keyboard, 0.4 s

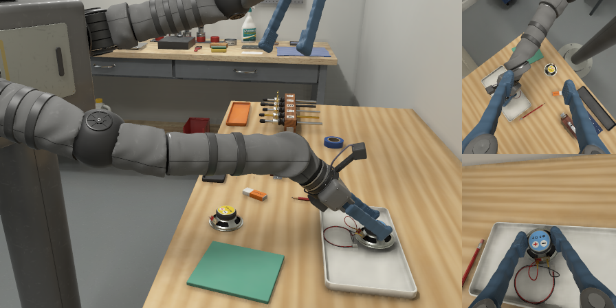R 300 468 748, 77 63 8, 10 1 -100, 43. L 105 128 839, -34 87 -35, -59 9 80, 92. Camera 516, 0 39 92, 100 -1 0

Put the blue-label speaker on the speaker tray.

R> f6 k1 j1 x9
